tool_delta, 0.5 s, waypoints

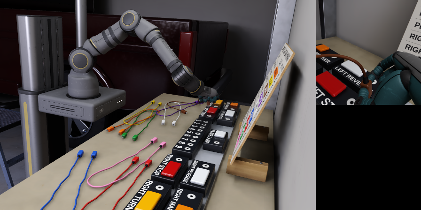R 234 328 1142, 14 79 59, 99 -11 -9, 3, tips 16 27 91, 15 49 91, 5 38 53. Base. Camera 432, 2 29 96, 100 -6 0

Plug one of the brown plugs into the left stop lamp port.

R480498529510517507497t500510495i502490495m500500500
